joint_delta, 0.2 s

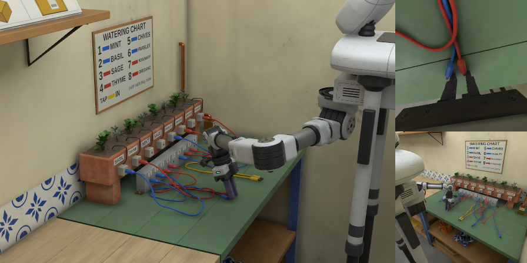R joints -75 88 101 119 -97 -96 134, 564 107 16, -35 0 -94, 1 -100 0, 21. Torso joints 603. Base. Camera -127 1947 928, 39 -86 -33, -91 -41 1

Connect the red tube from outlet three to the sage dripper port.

R509498497485500498506500
